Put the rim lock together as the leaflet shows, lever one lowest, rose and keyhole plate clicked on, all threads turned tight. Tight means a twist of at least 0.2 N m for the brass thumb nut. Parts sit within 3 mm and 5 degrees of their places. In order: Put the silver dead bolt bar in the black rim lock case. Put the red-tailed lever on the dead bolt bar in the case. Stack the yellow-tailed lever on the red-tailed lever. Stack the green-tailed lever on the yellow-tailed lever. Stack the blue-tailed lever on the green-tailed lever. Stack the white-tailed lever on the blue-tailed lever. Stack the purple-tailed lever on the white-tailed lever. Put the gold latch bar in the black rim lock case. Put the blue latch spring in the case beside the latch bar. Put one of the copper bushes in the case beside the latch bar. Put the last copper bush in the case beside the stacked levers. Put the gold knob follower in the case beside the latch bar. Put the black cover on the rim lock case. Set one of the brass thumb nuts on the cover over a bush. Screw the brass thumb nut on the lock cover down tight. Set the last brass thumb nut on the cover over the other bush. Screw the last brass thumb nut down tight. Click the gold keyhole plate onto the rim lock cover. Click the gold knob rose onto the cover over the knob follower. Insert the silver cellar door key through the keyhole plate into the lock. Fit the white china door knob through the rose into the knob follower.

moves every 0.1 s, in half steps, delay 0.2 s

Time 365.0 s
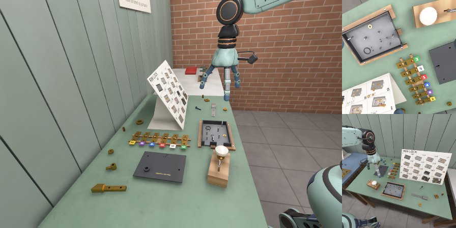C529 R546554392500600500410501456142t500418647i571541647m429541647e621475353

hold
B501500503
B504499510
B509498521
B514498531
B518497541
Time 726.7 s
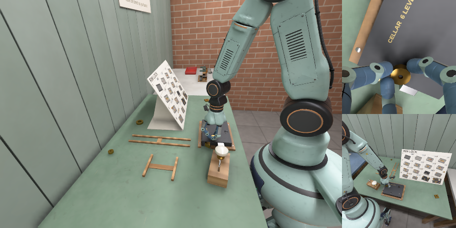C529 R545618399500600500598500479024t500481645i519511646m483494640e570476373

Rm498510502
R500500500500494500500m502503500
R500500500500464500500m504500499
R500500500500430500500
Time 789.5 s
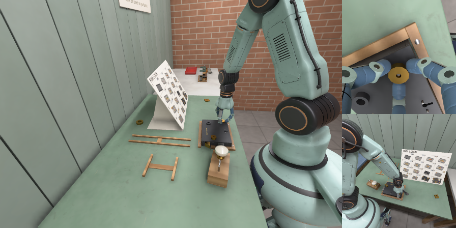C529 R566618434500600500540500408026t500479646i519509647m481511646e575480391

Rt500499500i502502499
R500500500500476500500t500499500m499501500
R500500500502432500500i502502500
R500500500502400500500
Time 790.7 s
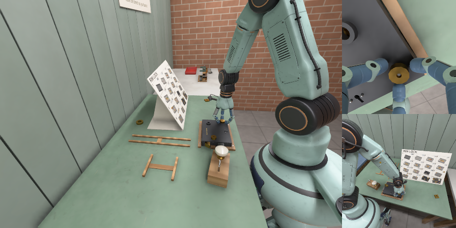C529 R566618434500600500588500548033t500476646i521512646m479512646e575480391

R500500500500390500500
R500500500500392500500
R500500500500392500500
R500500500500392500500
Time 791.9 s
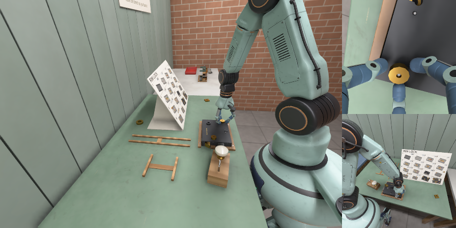C529 R566618434500600499404500527033t500476646i521512646m479512646e575480391

R500500500500390500500
R500500500502390500500
R500500500502390500500
R500500500500392500500
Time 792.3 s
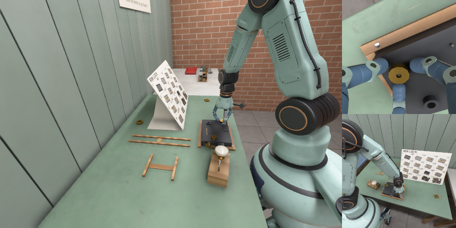C529 R566618434500600499415500447033t500476646i521512646m479512646e575480392

R500500500500392500500
R500500500500416500500
R500500500500458500500
hold
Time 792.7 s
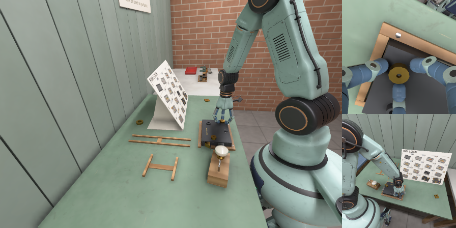C529 R566618434500600500478500402033t500476646i521512646m479512646e575480391

hold
Rt500504500i496498500m504498500
hold
Rt500504500i496498500m504498500
Rt500504500i496497500m504498500
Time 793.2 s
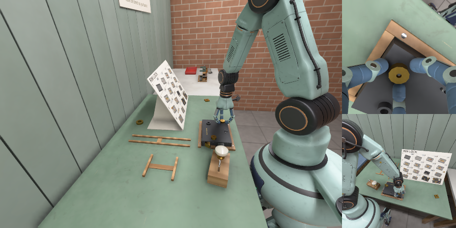C529 R566618434500600500489500401029t500478646i520512647m481511646e575480391

Rt500499500i496497500m504498500
Rt500499500i499500500m501499500
Rt500506498i492496496m508495496
Rt500513495i485491491m515491491
R500500500500506500500t500516492i480488487m520488487
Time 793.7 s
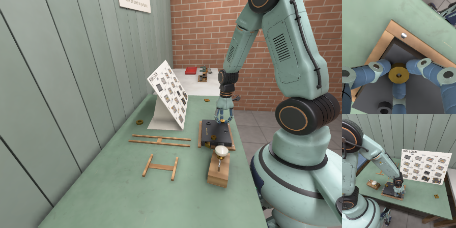C529 R566618434500600500488500401024t500479646i517510647m483510647e575480391

R500500500500544500500t500515493m520489488
R500500500500586500500
R500498500500604500500i480490489m519489489
R500498500500608500500
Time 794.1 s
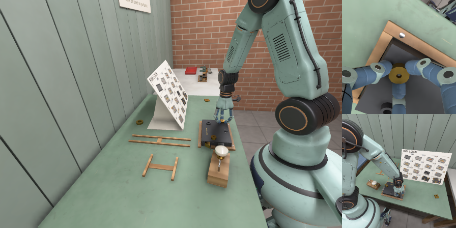C529 R566618434500600500466500406020t500481646i516508646m485509646e575480391

R500500500500608500500
R500500500500610500500
R500498500500608500500
R500498500500608500500
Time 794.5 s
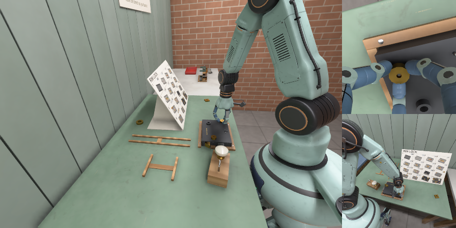C529 R566618434500600500408500460020t500481646i516509646m485509646e575480391

R500500500500606500500
R500500500500608500500
R500498500500608500500
R500500500500608500500
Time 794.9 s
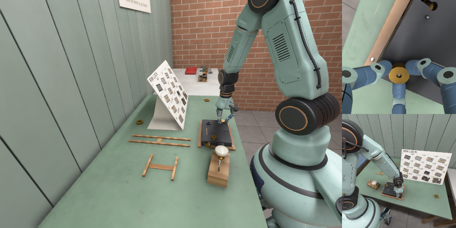C529 R566618434500600500404500528020t500481646i516509646m485509646e575480391

R500500500500610502500
R500498500500608502500
R500500500500610500500
R500500500500608500500
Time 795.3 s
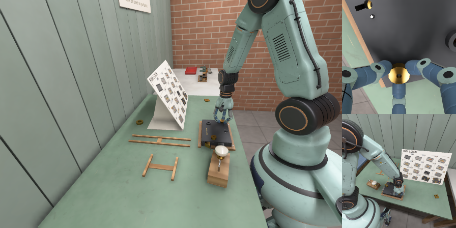C529 R566618434500600500465500593020t500481646i516509646m485509646e575480391

R500498500500608500500
R500500500500602500500t500511495i484493492m514492492
R500500500500564500500t500504499i494498498m505497498
R500498500500524500500t500499500i500501500m499500500
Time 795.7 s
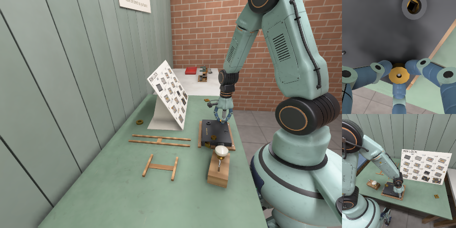C529 R566618434500600500533500594020t500481646i516508646m485509646e575480391

Rt500497500i502503500m496500500
R500500500t500496500i502503500m496500500
hold
Rt500499500
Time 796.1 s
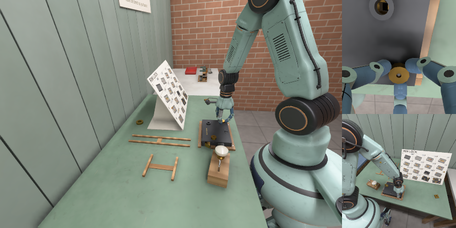C529 R566618434500600500559500581024t500479646i518508647m484511646e575480391

Ri502502500m498501500
R500500500500494500500t500499500
R500500500500470500500m498501500
R500500500500444500500
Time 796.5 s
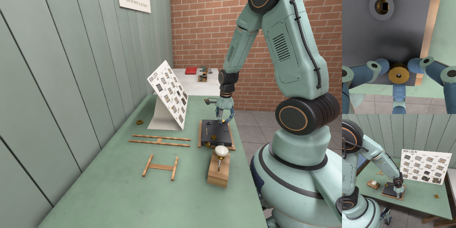C529 R566618434500600500559500581030t500477646i520511647m480512646e575480391

R500500500500432500500
R500500500500436500500
R500500500500460500500
hold
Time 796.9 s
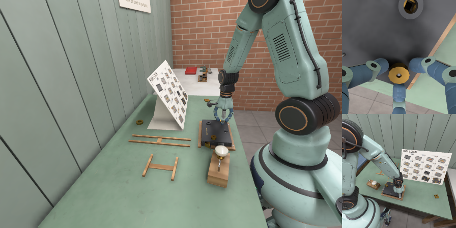C529 R566618434500600500522500598032t500476646i521512647m479512646e575480391

hold
hold
Rt500504500i496498500m504498500
hold
Rt500504500i496498500m504498500
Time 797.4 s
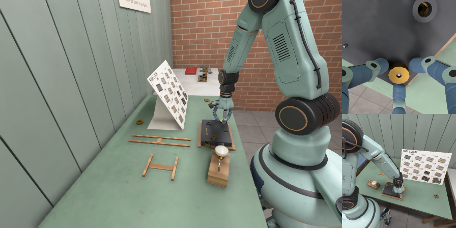C529 R566618434500600500510500599032t500476646i521512647m479512646e575480391

Rt500504500i496498500m504497500
Rt500504500i495498500m504497500
Rt500504498i494496497m505496497
Rt500513493i482490489m517490489
Rt500522487i472484479m527484480
R500500500500518500500t500524487i471483478m529483479
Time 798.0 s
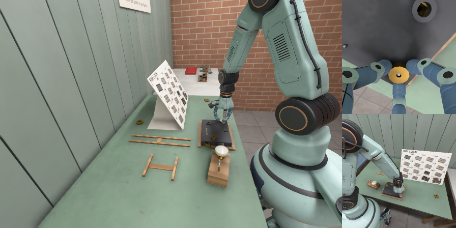C529 R566618434500600500510500599022t500481647i517510647m483510647e575480391

R500498500500554500500t500523487m528483480
R500498500500578500500m527482480
R500498500500586500500m525481480
R500498500500588500500
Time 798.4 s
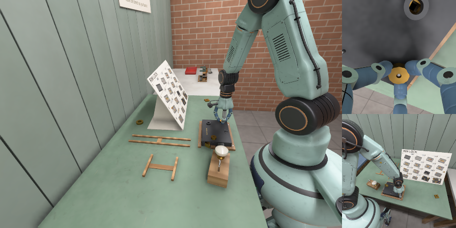C529 R566618434500600500528500596019t500482646i515508646m486511645e575480392

R498498500500588500500
R498498502500568500500i469487479m522478481
R499498504502534500500i467490479m520476482
Ri465492479m518475482
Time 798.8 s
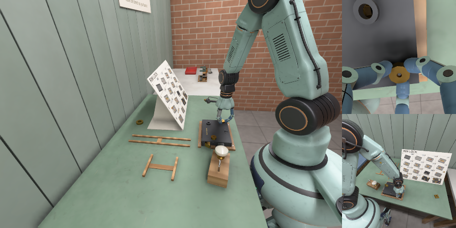C529 R566618434500600499580500560020t500482646i518505646m490513645e575480392

hold
Ri467494480m521474480
hold
R502498498500504500500t501523486i468496480m522473479
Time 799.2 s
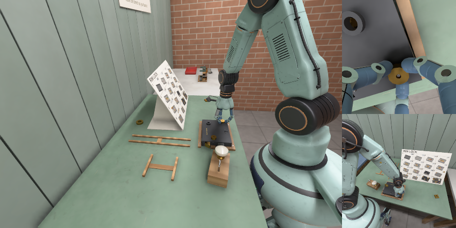C529 R566618435500600500588500547019t500482646i516503645m487513646e575480392

R502498498500522500500
R502498498500540500500
R502498500500530500500t501523487i467497480m522473479
Rt501522487i467499480m521472478
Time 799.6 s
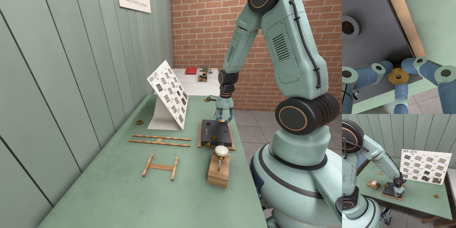C529 R566618435500600500594500533018t500483645i516502645m487512646e575480392

R502498500500504500500
Rt501522487i467500480m521471478
hold
R502498498500504502500t501522487i466502481m520470478
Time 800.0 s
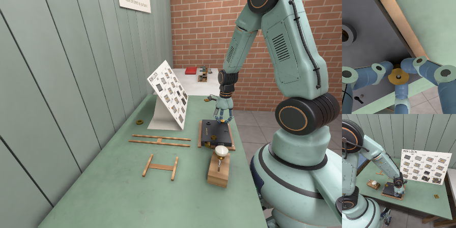C529 R566618435500600500596500528018t500483645i516502645m486512645e575481392

R502498498500524502500
R502498498500542500500t501522487i466503481m520469478
R502498498500532500500
hold
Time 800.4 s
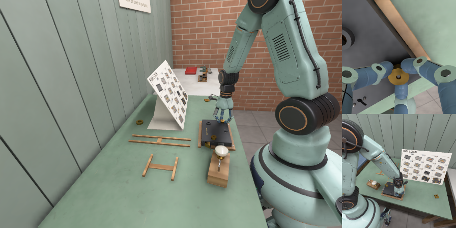C529 R566618435500600500599500513018t500483645i515503645m486512646e575480392

R502498498500504500500t501522487i466504481m520468477
Rt501522487
Rt501522487i466505481m520467477
R502498498500506500500t501522488
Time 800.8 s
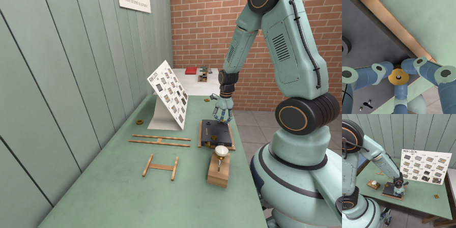C529 R566618435500600500600500508018t500483645i515503645m485512646e575480392

R502498498500524500500t501522488
R502498498500542500500t501522488
R501498496500534500500t501521488
hold
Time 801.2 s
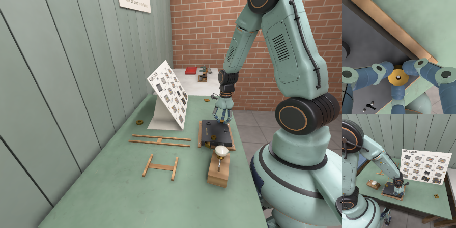C529 R566618435500600500600500497018t500483645i514505645m482509646e575480392

hold
Rt501521488i468501482m525472477
R501498494500506500500
R501498494500526500500
R501500494498542500500t501521488i469501482m526473477
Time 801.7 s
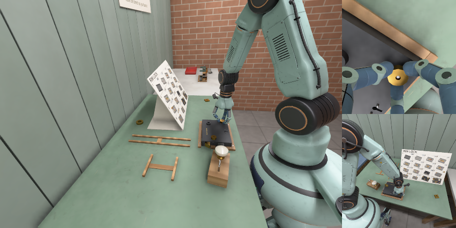C529 R566618435500600500599500488019t500484645i513507645m481508646e575480392

R501500496498534500500
hold
hold
Rt501521488i467504482m524470476
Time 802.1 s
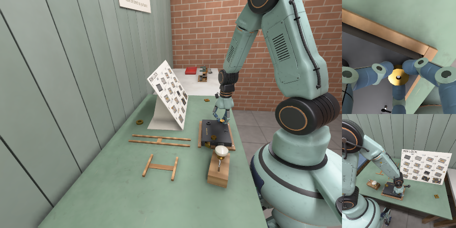C529 R566618435500600500595500468019t500484645i514505645m482510646e575480392

R501498496500506500500
R501498496500526500500
R501500496500544500500
R501500496500536500500
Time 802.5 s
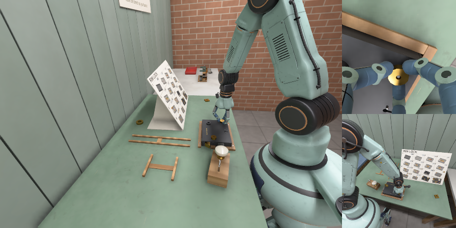C529 R566618435500600500594500465019t500483645i515505645m483510646e575480392

Rt501522487i470499483
Ri493488494m522469475
R504500501t500520488i502481497m525500487
Rt500519490i502487499m520502491
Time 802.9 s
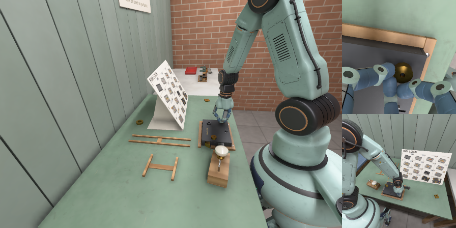C529 R565618434500600501585500448014t500487643i486511631m491490637e575480391

Rt500512494i504495502m514505496
Rt500499499i518505509m500513504
Rt500486503i528511512m488519508
Rt500487502i531512512m486520508
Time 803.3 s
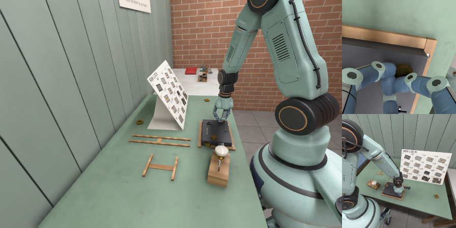C529 R565618435500600500585500447008t500487645i492504634m491490638e575480391

Ri531513512m486519507
Ri532513511m490515504
Ri534514511m498506501
Ri537515512m502501500
